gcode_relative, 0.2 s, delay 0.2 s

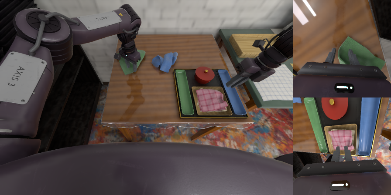R 422 -371 839, 0 26 -97, -1 -97 -26, 15. L 621 87 737, 0 0 -100, 59 81 0, 41. Base. Head 0 60. Camera 122 -2 1249, 50 0 -87, 0 -100 0

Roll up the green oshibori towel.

T2 G91 G1 X0.1 Y0.2 Z-2.5
